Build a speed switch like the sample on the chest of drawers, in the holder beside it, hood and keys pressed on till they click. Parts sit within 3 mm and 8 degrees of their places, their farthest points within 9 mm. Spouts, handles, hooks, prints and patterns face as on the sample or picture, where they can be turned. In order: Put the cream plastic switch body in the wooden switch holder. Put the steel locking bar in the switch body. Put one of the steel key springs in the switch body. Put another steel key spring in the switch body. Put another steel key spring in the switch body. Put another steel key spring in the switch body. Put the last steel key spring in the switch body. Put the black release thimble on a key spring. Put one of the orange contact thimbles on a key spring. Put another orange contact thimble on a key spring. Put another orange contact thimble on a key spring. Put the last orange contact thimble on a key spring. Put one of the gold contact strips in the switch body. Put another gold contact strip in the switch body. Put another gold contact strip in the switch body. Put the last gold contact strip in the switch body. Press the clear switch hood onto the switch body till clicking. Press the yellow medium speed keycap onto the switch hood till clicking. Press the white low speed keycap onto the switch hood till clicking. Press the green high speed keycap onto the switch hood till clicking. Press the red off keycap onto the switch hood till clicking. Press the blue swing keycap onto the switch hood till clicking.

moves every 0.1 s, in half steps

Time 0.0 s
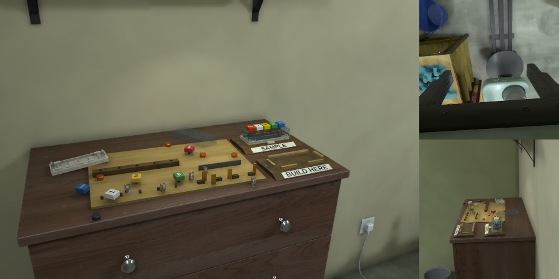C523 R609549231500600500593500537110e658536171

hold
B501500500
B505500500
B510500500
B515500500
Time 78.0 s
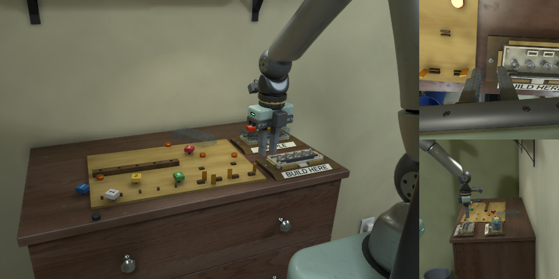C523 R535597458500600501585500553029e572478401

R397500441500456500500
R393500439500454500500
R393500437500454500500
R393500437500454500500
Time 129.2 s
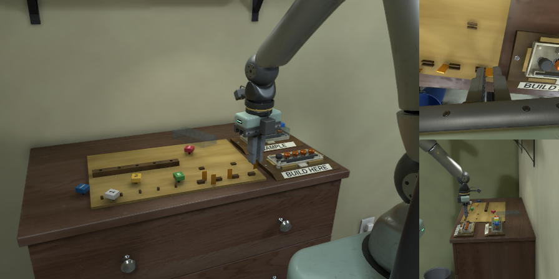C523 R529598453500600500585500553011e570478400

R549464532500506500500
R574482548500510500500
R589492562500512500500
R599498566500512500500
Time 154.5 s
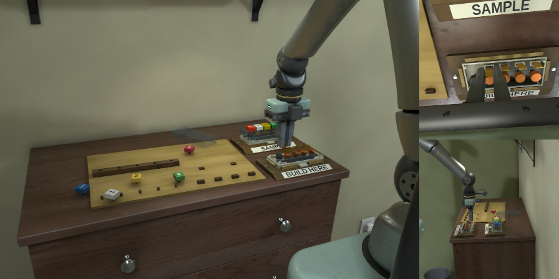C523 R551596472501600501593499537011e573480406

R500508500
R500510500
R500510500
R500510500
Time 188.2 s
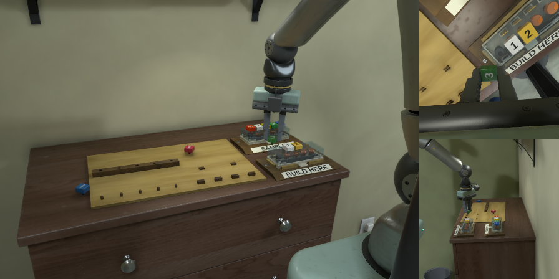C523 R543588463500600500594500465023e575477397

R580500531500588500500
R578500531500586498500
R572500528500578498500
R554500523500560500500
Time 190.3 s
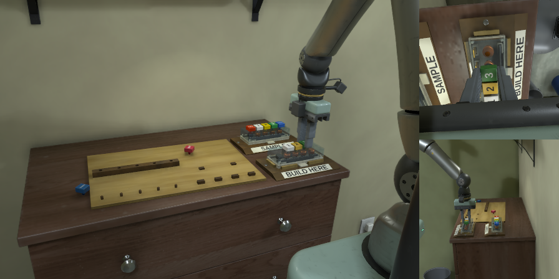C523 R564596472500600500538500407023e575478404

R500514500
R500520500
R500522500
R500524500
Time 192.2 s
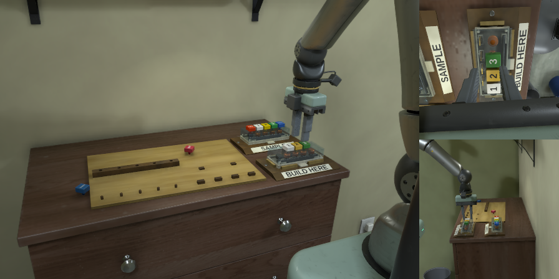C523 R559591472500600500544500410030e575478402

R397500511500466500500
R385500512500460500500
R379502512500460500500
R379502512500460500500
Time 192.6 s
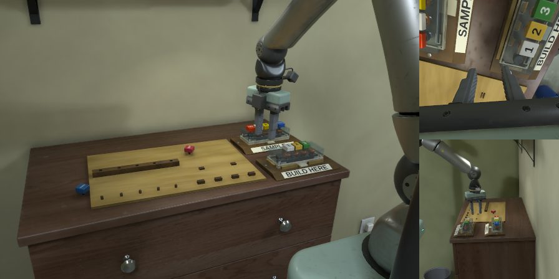C523 R534591475500600500568500426036e566481407

R379500512500460500500
R379500512500460502500
R377502512500460502500
R381504512502460500500
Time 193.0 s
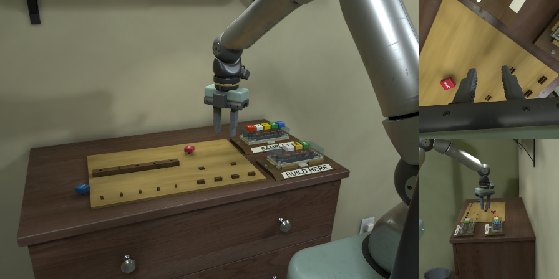C523 R507591477500600499587499451036e554489414

R391514511502464500500
R407524508500468502500
R439524507500478502500
R470516503500490500500
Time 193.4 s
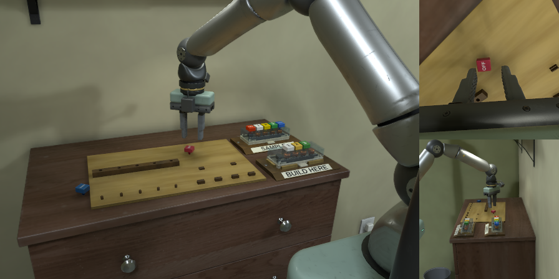C523 R487595479500600500596500473036e544498420

R490508501
hold
R500500500
hold
hold
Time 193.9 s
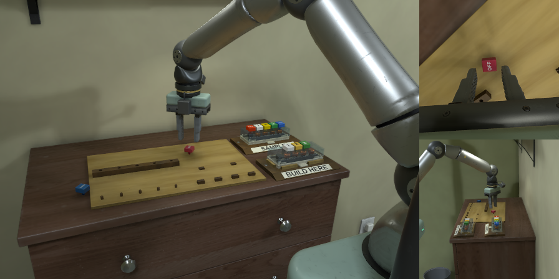C523 R485596479501600500596499474036e543499421

R502508500
R502518502
R500528502
R500532500
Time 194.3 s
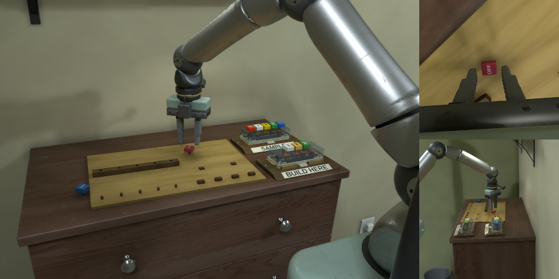C523 R486599480501600500596499473036e542500422

R500524500
R500514500
hold
R500502500
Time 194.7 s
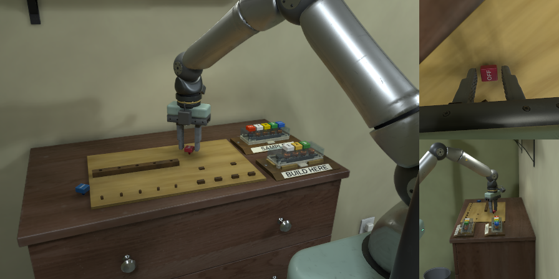C523 R486603479500600500596499473036e541501423

R500500500500500500464
hold
hold
hold
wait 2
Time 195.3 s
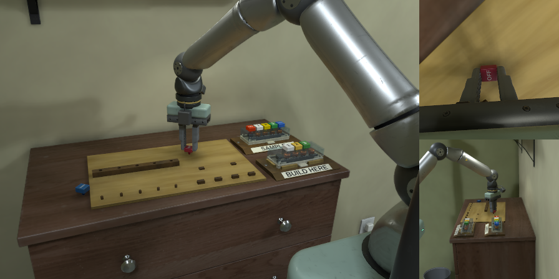C523 R486603479500600500596499473023e541501423

R500492500
R502480500500502500500
R512460497500506500500
R529442492500512500500
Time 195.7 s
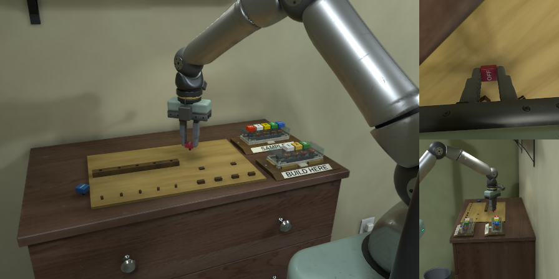C523 R487598479500600500596500471023e543499421

R559440485500526500500
R588450479500538500500
R609470473500546500500
R617490470500550500500
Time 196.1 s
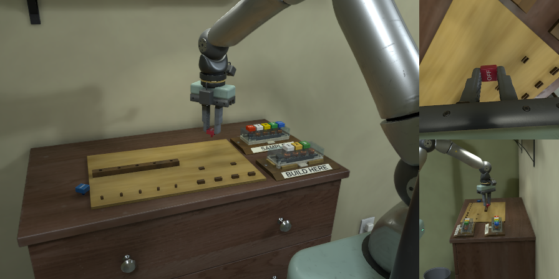C523 R505588475500600500585500447023e554487412

R619498470498552500500
R619500472498552500500
R617500472500552498500
R611502471500548498500
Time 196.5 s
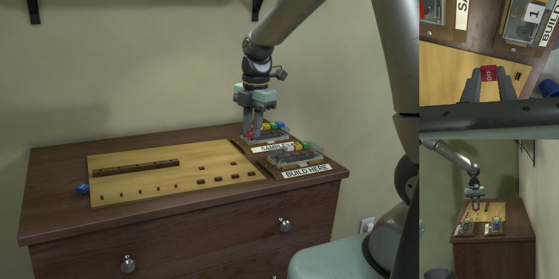C523 R531588468500600500557500418023e567479402

R592508478500540500500
R565516485498528500500
R535516491498516498500
R514512497
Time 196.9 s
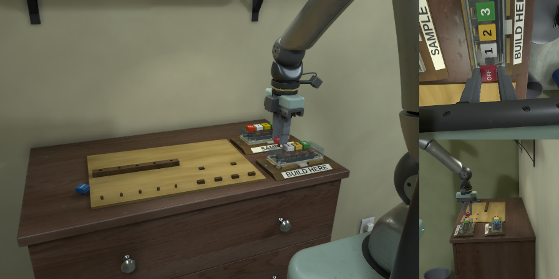C523 R546591465500600500537500407023e573477398

R502506500
hold
hold
R500500500
hold
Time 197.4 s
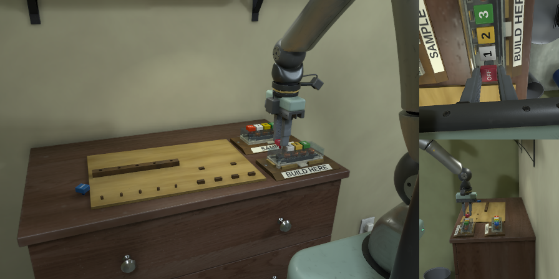C523 R546591465500600500537500407023e573477398

R500504500
R500508500500498500500
R500512500
R500514500
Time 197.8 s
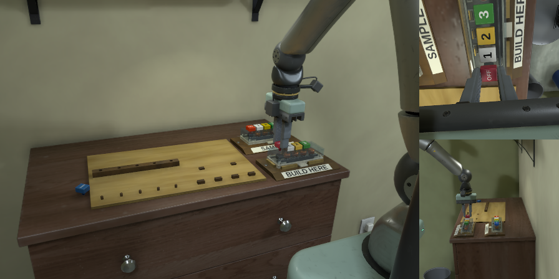C523 R546593465500600500538500407023e572478399

R500516500
R500516500
R500516500
R500514500
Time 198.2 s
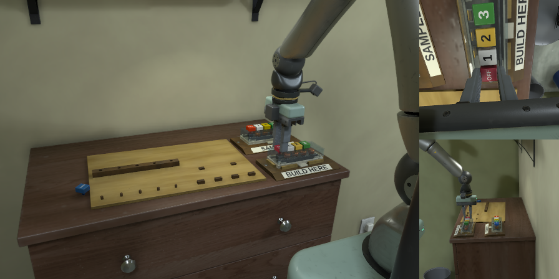C523 R546596465500600500538500407023e571478401

R500520500
R500524500
R500524500
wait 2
R500512500
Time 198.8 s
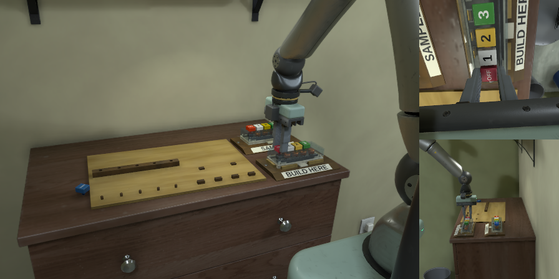C523 R546596465500600500538500407023e571478401

R500502500500500500510
R500500500500500500507
hold
R500498500
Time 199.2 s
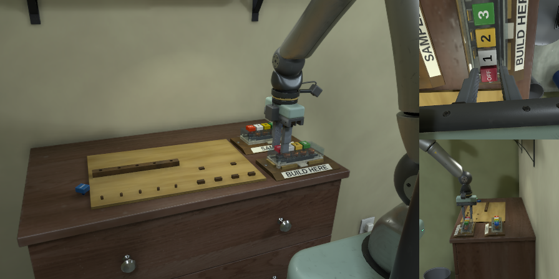C523 R546596465500600500538499407030e571478401

hold
hold
hold
R500492500
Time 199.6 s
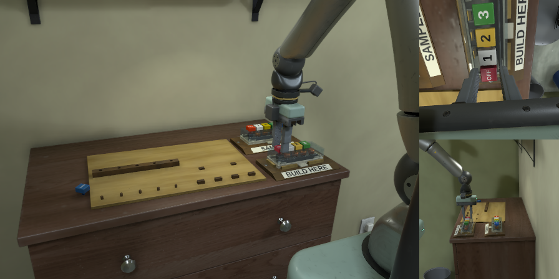C523 R547595465500600500538500407030e571478400

R498484500
R490478497500498500500
R477478492500494500500
R445486483500488500500
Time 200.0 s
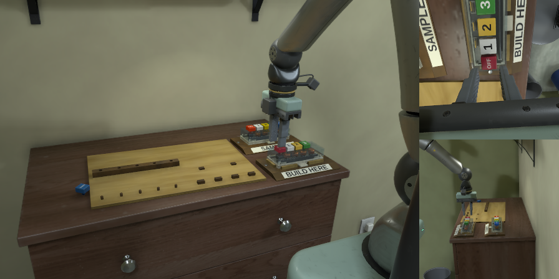C523 R543591463500600500541500409030e572477398

R414494473500482500506
R390500467500478500500
R383500464500478500500
R381502462500476500500
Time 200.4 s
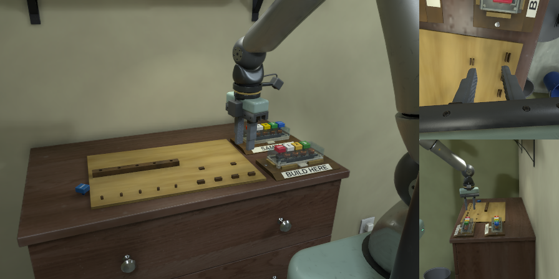C523 R518591456501600500555500417036e565479398

R381502462500474500500
R381500462500476502500
R381500462500476502500
R381500462500476500500
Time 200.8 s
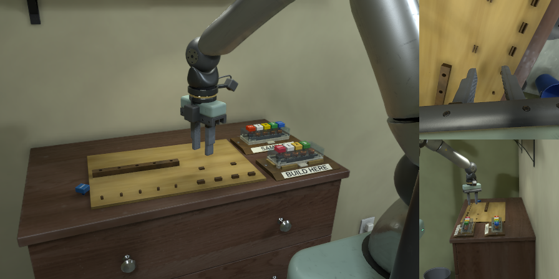C523 R492591447500600500570500429036e554483400

R381500464500476500500
R381502464500476502500
R381502462500474502500
R381500462500474500500
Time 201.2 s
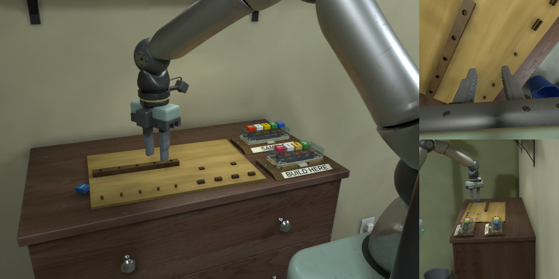C523 R465591439501600500583499444036e539491401

R381500464500476500500
R381504462500476502500
R383508462500476502500
R390522467500478502500
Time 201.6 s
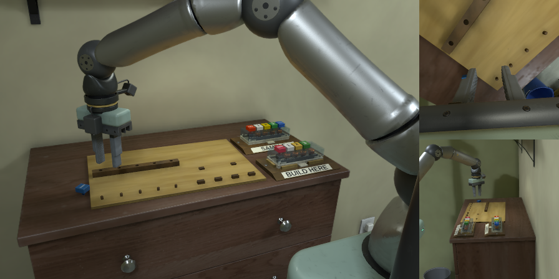C523 R439592430501600500592499460036e523505402

R406534472500482502500
R437530483500488500500
R469520489502492500500
R488510497
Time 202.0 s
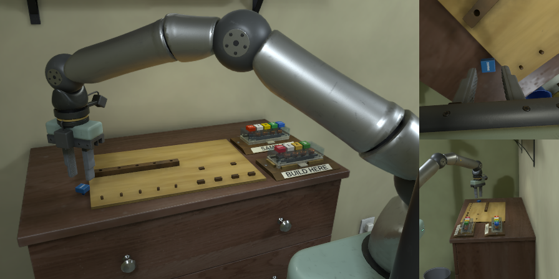C523 R427598427501600500595499468036e512519401

R498502500500500502500
hold
hold
R500510500
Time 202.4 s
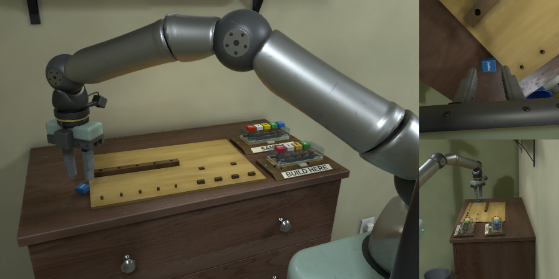C523 R427598427500600500595500468036e512519401

R500520500500502500500
R500528502
R500530500
R500524500
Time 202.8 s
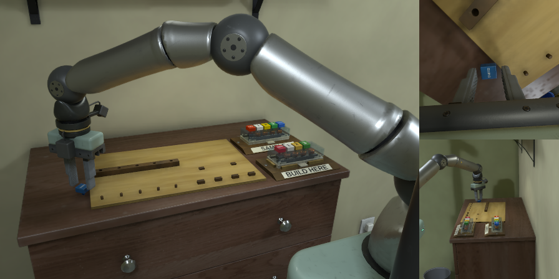C523 R427604427500600500594500467036e511520402

R500514500
R500508500
hold
hold
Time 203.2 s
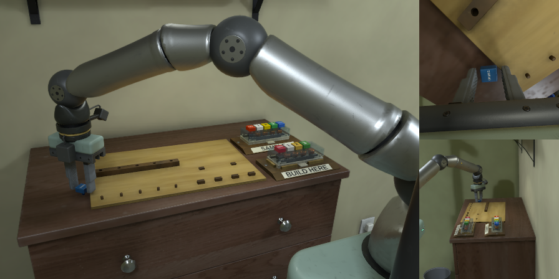C523 R427605427500600500594500467036e510521402

R500500500500500500464
hold
hold
hold
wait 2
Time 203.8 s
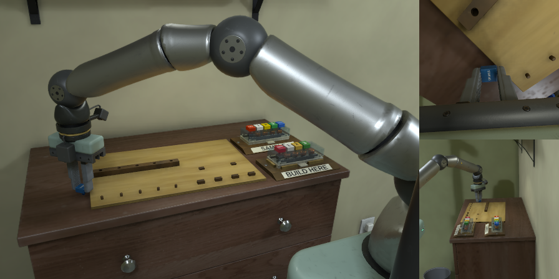C523 R427605427500600500594500467023e510521402

R500490500
R504478500
R514456505500494500500
R531438511500484500500
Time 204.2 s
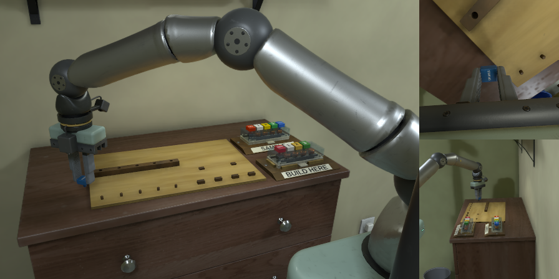C523 R429598428500600500595500470023e512518402

R564434521500470500500
R594442532500458500500
R611464537500450500500
R619486538500446498500
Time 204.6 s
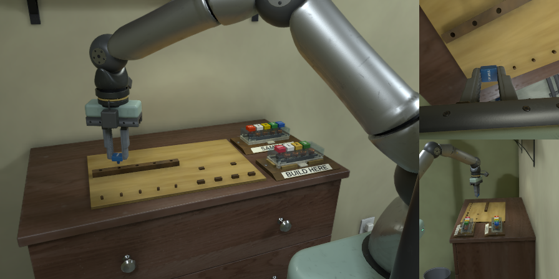C523 R450588435499600501600501503023e528501404

R621496538500446498500
R621498538498444498500
R621500538498444498500
R619500540500446498500
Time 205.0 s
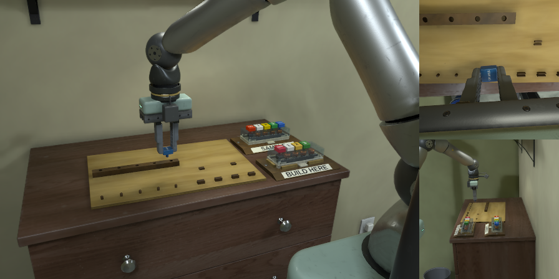C523 R477588443500600500590500544023e547489407

R619500540500444500500
R621500540500444500500
R621500540500444498500
R619500538500444498500
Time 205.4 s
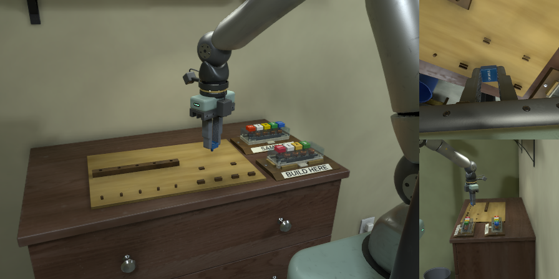C523 R504588452500600500563500578023e563482406

R619500538500444498500
R621500540500444500500
R621500540500444500500
R621500538500444498500
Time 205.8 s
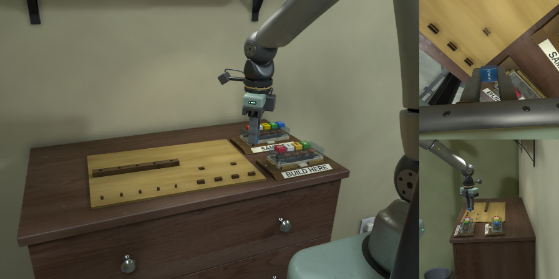C523 R531588461499600500526500597023e575478403

R619498538500444498500
R619500540500444500500
R619500540500444500500
R615502538500446498500
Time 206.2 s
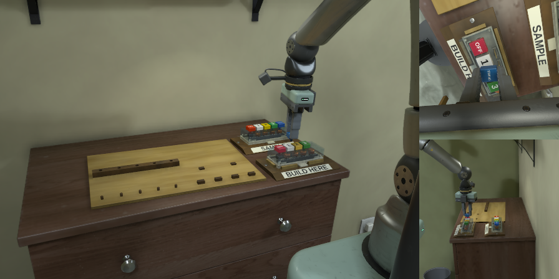C523 R558588470499600500484500599023e584477401

R596508530500456498500
R570516524500466500500
R537516513500480500500
R514512505
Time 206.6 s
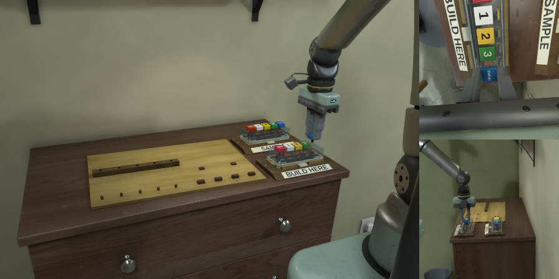C523 R571591474499600499463500593023e588478404

R502506500
R500504500
hold
R500500500
hold
R500502500
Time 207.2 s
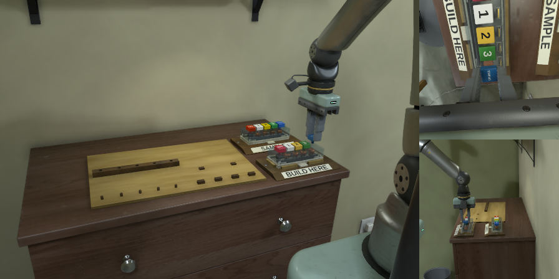C523 R571592474500600500463500593023e588478405

R498504500
R498508500
R500510500
R500510500
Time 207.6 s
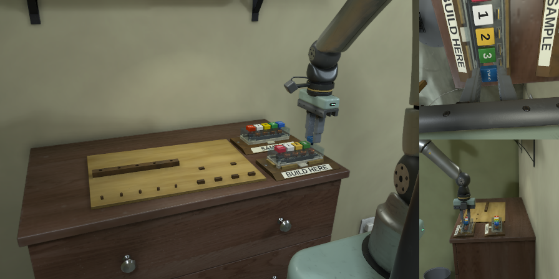C523 R571593474500600499463500593023e588478406

R500510500
R500510500
R500508500
R500504500
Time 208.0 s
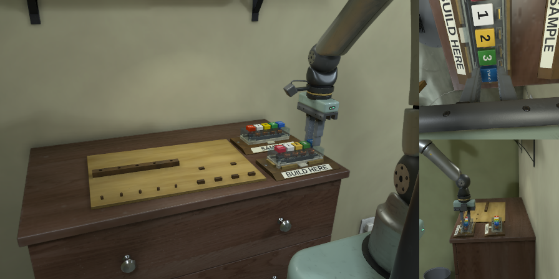C523 R570595474500600500463500593023e588479407

hold
hold
R500508500
R500516500
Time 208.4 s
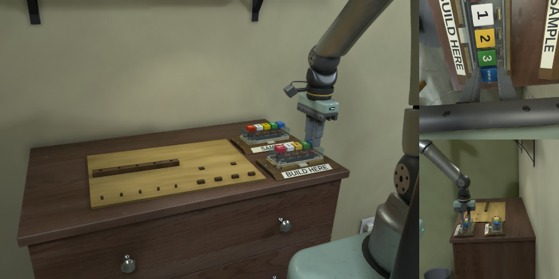C523 R570596474500600500463500593023e588479407

R500520500
R500524500500500500500
R500526500
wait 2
R500512500
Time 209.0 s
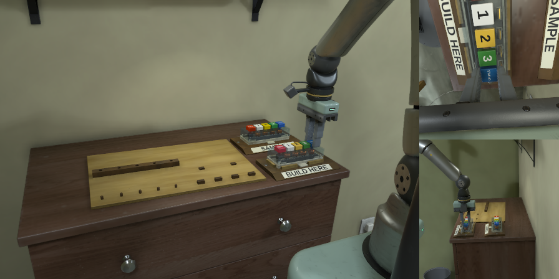C523 R571596474500600500463500593023e588479408

R500502500500500500510
R500500500500500500507
hold
hold
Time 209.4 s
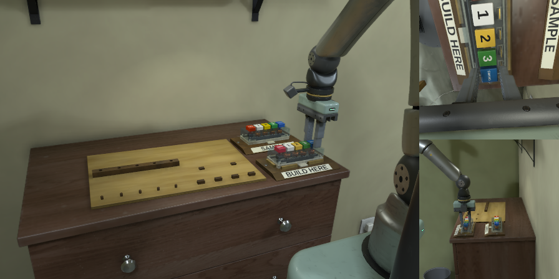C523 R571596474500600500463500593030e588479407

hold
hold
R500490500
R500478498
R501460490
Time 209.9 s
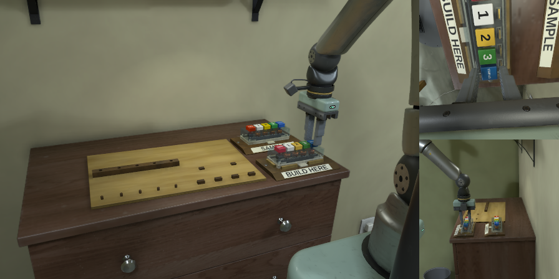C523 R571594474500600500463500593030e588478406

R504442478
R508430453
R512428431
R512430431
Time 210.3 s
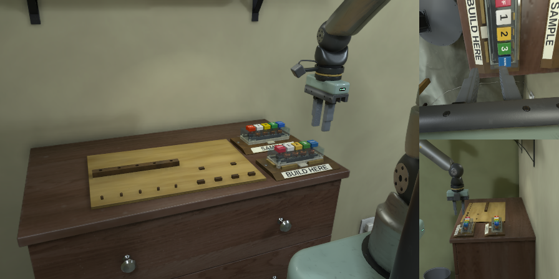C523 R572579464500600500463499593030e587474388

R509436447
R504456472
R503474490
R502490500
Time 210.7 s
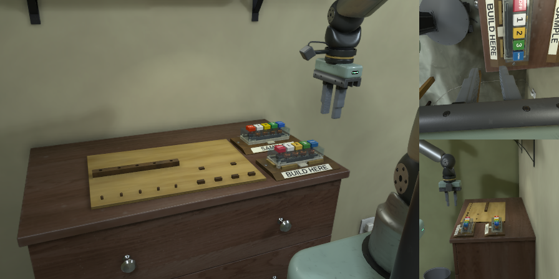C523 R574569457500600500463500593030e586473375

hold
R500500500
hold
hold
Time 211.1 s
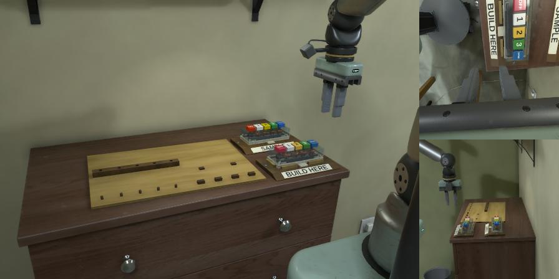C523 R574568457500600500463500593030e587473375

hold
hold
hold
hold
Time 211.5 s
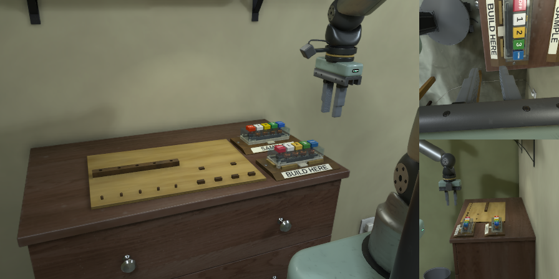C523 R574568457500600500463500593030e586473375

done
